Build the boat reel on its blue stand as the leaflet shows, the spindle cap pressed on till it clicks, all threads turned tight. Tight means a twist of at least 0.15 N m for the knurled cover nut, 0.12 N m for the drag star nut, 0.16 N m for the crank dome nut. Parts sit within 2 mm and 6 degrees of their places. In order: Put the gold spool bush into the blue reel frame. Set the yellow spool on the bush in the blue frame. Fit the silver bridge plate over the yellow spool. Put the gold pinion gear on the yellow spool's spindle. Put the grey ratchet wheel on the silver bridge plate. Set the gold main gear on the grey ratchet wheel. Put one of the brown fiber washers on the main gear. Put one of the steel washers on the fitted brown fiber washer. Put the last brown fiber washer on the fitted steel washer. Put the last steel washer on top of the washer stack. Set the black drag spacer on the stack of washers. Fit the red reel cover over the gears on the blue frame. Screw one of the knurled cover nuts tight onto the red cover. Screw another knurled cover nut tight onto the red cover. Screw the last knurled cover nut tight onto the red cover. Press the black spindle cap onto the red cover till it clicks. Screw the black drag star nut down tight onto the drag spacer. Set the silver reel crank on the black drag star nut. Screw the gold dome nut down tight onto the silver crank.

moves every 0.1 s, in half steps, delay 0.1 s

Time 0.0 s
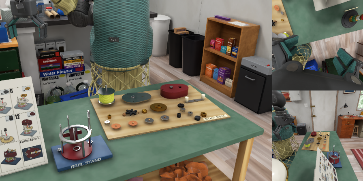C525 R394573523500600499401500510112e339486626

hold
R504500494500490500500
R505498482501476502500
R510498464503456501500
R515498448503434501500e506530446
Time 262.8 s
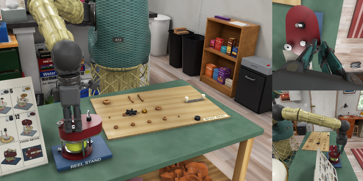C525 R452621438500600499507499400016e405535547

R501500502501606502500
R499500503500606500500
R499500503500608500500
R499500503502610499500e521486503
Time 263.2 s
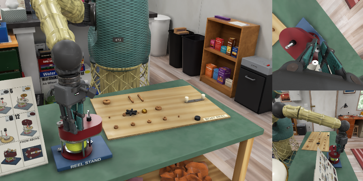C525 R452621438500600499434499425016e409531548

R499500503502612499500
R499500503503612501500
R499500503501612502500e528486502
R499500503501612502500
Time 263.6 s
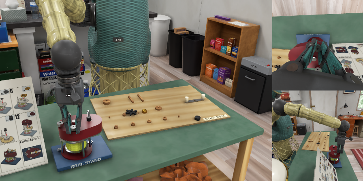C525 R452621438500600499400500498016e415528548

R499500503500612500500
R498500501500612500500
R498500501501612502500e531490505
R498500501501612502500
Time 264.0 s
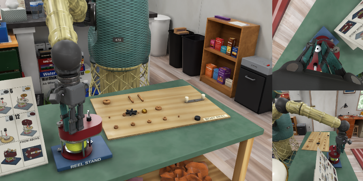C525 R452621438500600499432501573016e421525549

R498500501500612500500
R498500501500612500500
R498500501501612502500e533496504
R496500502501612502500
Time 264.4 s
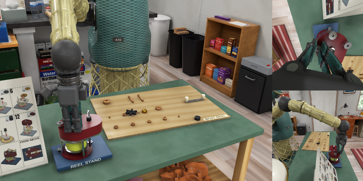C525 R452621438500600499518501598016e430523551

R496500502500606500500
R496500502500588500500
R498500501501564502500
R498500501501532502500
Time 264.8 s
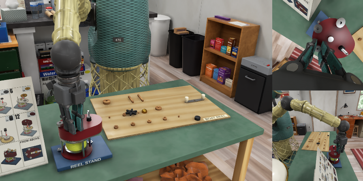C525 R452621439500600499578501563016e436522552

hold
hold
R500500500500500500500
hold
hold
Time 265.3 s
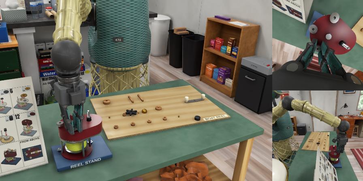C525 R452621439500600499583501555016e437522552

hold
R500500500500500500510
R500500500500500500508
hold
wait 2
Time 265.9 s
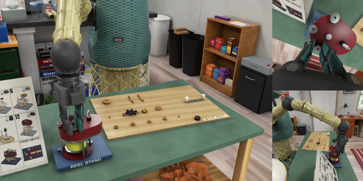C525 R452621438500600499583500555024e437522552

R498500501500490500500
R498500501501474502500
R498500501501446502500
R501500502500416500500
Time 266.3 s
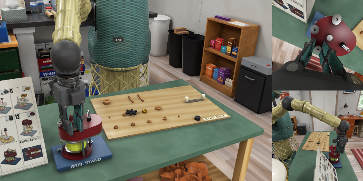C525 R451621439500600499578501562024e436522551

R498500501500398500500
R500500500500392500500
R501500502500392500500e462506494
R501500502500392500500
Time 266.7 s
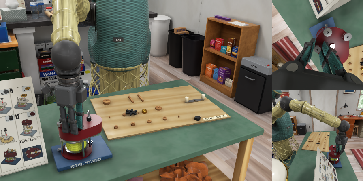C525 R451621439499600499520501598024e430523551

R500498500500392500500
R502500499500390500500
R503500501500390500500e463514493
R501500502500392500500
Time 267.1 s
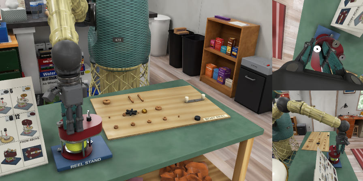C525 R451621439500600499442501582024e423524550

R498498501500392500500
R503498501500392500500
R502500499500392500500
R500500500500392500500e471518494
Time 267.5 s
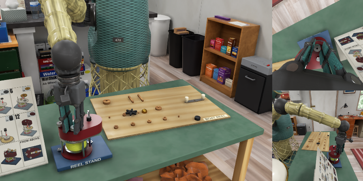C525 R451621439500600499401500515024e416527549

R500500500500392500500
R501500502501392502500
R503500501501392502500
R500500500500392500500e473520495
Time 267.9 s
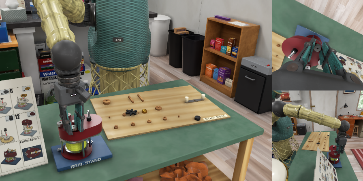C525 R451621439500600499421499439024e411530548

R498500501500392500500
R500498500500392500500
R503498501500392500500
R503500501500392500500e479520497
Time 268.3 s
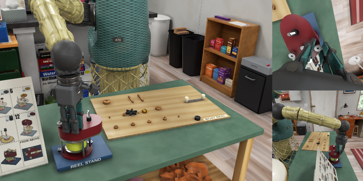C525 R451621439499600499499499400024e406535547

R500500500500390500500
R499500498500392500500
R500500500500392500500
R504498503500392500500e483518497
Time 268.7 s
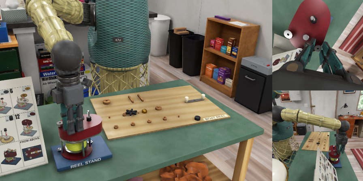C525 R451621438500600499572500430024e402539546

R501498502500410500500
R500500500500438500500
R500502500500466500500
hold
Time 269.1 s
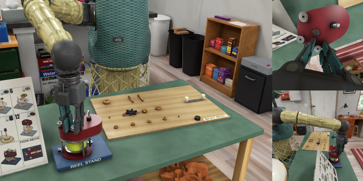C525 R451621439500600499598500478024e400541546

R500498500500498500500
R500498500500500500484
hold
hold
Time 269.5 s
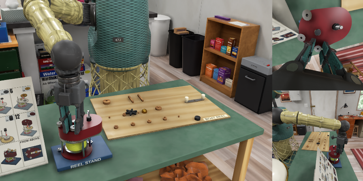C525 R451621439500600499599500484024e400541546

hold
hold
R501500502500528500500
R501500502500570500500e505492502
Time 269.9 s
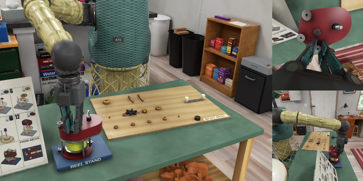C525 R451621439500600499597500476016e401540546

R501500502500598500500
R501500502500608500500
R501500502500608500500e512484503
R501500502500608500500
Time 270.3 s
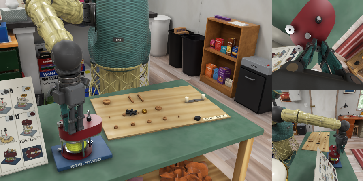C525 R452621439500600499563499422016e403538546

R501500502500608500500
R499500503500608500500
R499500503500608500500e514484502
R499500503500608500500
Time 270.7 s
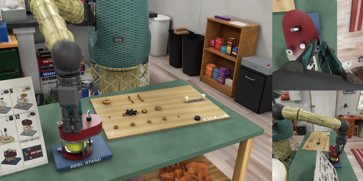C525 R452621438500600499479499402016e407534547

R499500503500608500500
R499500503502610499500e521486503
R499500503503612501500
R499500503501614502500
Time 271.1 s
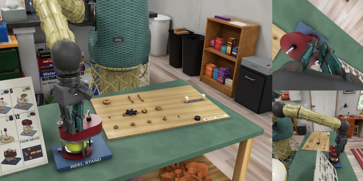C525 R452621438500600499415500448016e411530548

R499500503501614502500e523486502
R499500503500614500500
R499500503500614500500
R499500503500614500500
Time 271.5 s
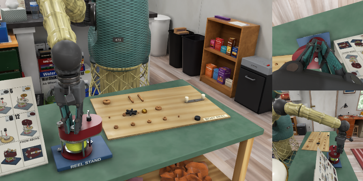C525 R452621438500600499402500519016e415528548

R499500503503614501500
R498500501503614501500e530494503
R498500501501614502500
R498500501500614500500
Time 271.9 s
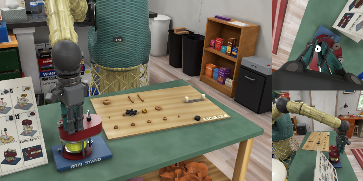C525 R452621438500600499458501591016e423524550

R498500501500612500500
R498500501501612502500
R498500501501612502500e534494506
R496500502501612502500
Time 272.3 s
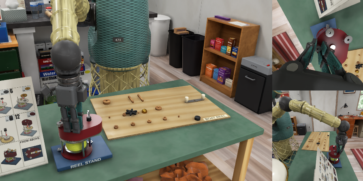C525 R452621438500600499529501596016e429523550

R496500502501608502500
R496500502501592502500
R498500501501570502500
R496500502501538502500
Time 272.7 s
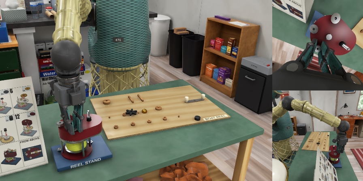C525 R452621439500600499585500552016e436522551

hold
R496500502501502502500
hold
hold
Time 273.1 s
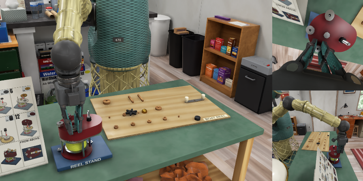C525 R452621439500600499591500542016e438522552

R500500500500500500500
hold
hold
hold
R498500501500500500510
R498500501500500500508
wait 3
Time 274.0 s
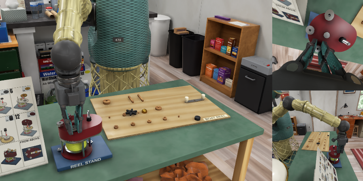C525 R452621439500600499591500542016e438522552

hold
R503498501500498500500
R500498500500484500500
R498500501501466502500
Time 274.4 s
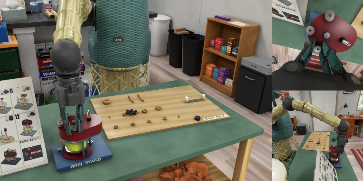C525 R452621439500600499589500546024e438522552

R498502501501436502500
R501502502500406500500
R500500500500392500500
R500498500500390500500e458504496
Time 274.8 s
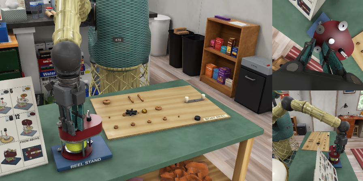C525 R451621439499600499554501584024e435522551

R503500501500388500500
R500500500500388500500
R500500500500390500500
R501498502500390500500
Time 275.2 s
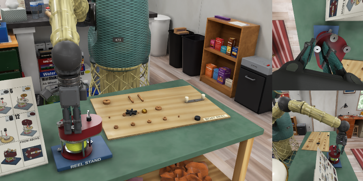C525 R451621438499600499465501594024e425524550

R501500502502388499500
R500500500502388499500e462518494
R500500500500388500500
R500498500500390500500
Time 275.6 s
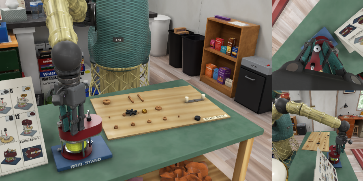C525 R451621439500600499407500537024e418526549

R501498502500390500500
R503500501500388500500e469518495
R500500500500388500500
R500500500500390500500
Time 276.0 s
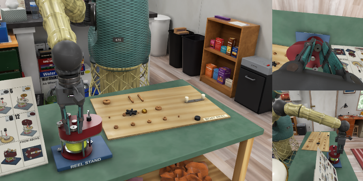C525 R452621439500600499406499467024e413529548

R503500501500390500500
R503500501500388500500
R500500500500390500500e476520496
R500498500500394500500
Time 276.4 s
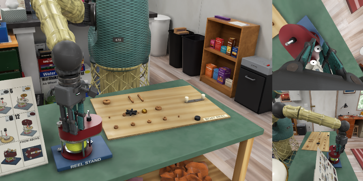C525 R452621439499600499461499408024e409532547

R500500500500394500500
R500500500500394500500
R500500500500394500500e480520496
R500498500500394500500
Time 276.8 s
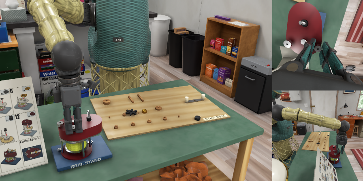C525 R451621439500600499537500407024e405536547

R500500500500394500500
R503500501500394500500
R503498501500410500500e486516498
R500498500500436500500
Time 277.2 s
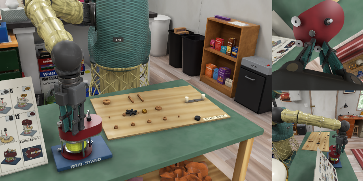C525 R452621439499600499592500460024e402539546

R498500501500464500500
R501500502500486500500
hold
hold
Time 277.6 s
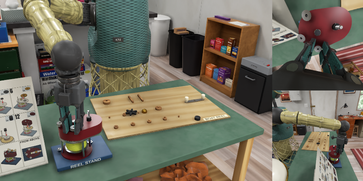C525 R451621439499600499598500483024e400541546

R500500500500500500484
hold
hold
hold
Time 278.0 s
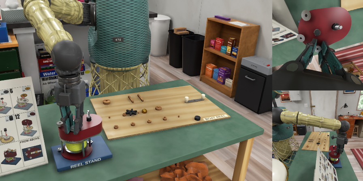C525 R451621439500600499598500483017e400541546

R500500500500524500500
R500500500500566500500
R500500500500596500500e510488502
R500500500500606500500
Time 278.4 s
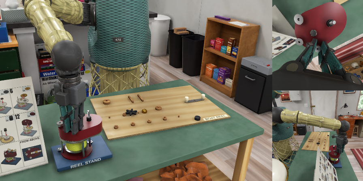C525 R452621439500600499583500444017e402539546

R500500500500608500500
R498500501500608500500
R498500501500606500500e512486503
R498500501501606502500
